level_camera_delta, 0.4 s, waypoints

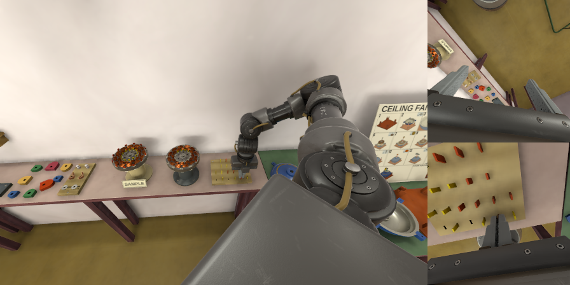R 133 650 465, 0 100 0, 100 0 7, 3. L -554 195 109, 0 100 0, -69 0 -72, 110. Base. Head -46 43. Camera 693, 0 68 73, 100 0 0

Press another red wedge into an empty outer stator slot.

R500497500500500500497 L500500500 B500500500
